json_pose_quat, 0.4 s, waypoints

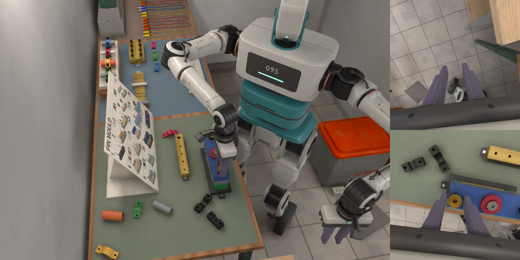R 463 2 126, 0 0 -100, -68 -73 0, 36. L 472 414 88, 0 0 -100, 57 -82 0, 31. Base. Camera 1123 352 1110, -56 -39 -73, -58 82 0
{"right": {"position": [0.463, 0.002, 0.126], "rotation": [0.002, -0.931, 0.365, 0.000], "gripper": 0.036}, "left": {"position": [0.472, 0.414, 0.088], "rotation": [0.002, -0.954, -0.300, 0.001], "gripper": 0.031}, "base": [0.000, 0.000, 0.000]}

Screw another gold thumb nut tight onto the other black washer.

{"right": {"position": [0.462, 0.002, 0.126], "rotation": [0.002, -0.998, -0.058, 0.001]}}
